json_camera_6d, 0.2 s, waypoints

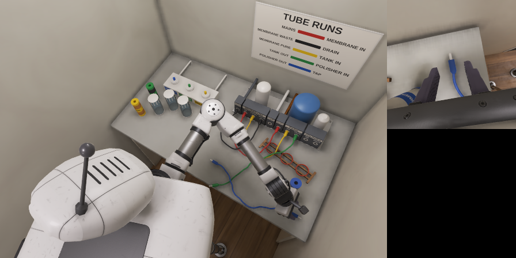R 422 345 1008, 54 60 59, -51 79 -33, 44. Base. Camera 1993, -15 -46 -87
{"arm": {"position": [0.422, 0.345, 1.008], "rotation": [0.668, 0.126, -0.734, -0.515, 0.790, -0.332], "gripper": 0.044}, "base": [0.000, 0.000, 0.000]}

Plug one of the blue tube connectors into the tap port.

{"arm": {"position": [0.422, 0.344, 1.008], "rotation": [0.665, 0.132, -0.735, -0.520, 0.788, -0.330], "gripper": 0.044}, "base": [0.000, 0.000, 0.000]}
